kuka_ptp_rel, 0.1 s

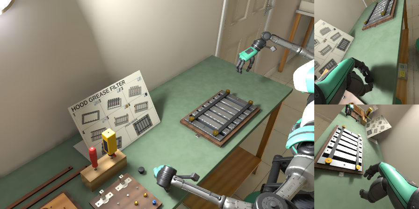R joints 71 89 -45 98 115 -77 -41, 470 -403 154, 0 -1 -100, 63 77 -1, 37, tips 15 21 124, 23 73 125, 6 73 125, -10 40 66, -21 39 60. L joints 74 77 -63 77 117 -72 -66, 519 442 29, 1 1 -100, -52 85 0, 26, tips 15 -27 125, 24 -66 125, 7 -68 125, -10 -40 66, -21 -40 59. Torso joints 195. Base. Camera 227 1054 991, 39 -68 -62, -87 -50 1

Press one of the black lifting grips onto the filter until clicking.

R: GRIP(36.7)
L: GRIP(17.1)
L: SET_thumb({thumb_x 0.0, thumb_y -1.7, thumb_z 0.0})
L: SET_index({index_x 0.0, index_y 1.7, index_z 0.0})
L: SET_middle({middle_x 0.0, middle_y 1.4, middle_z 0.0})
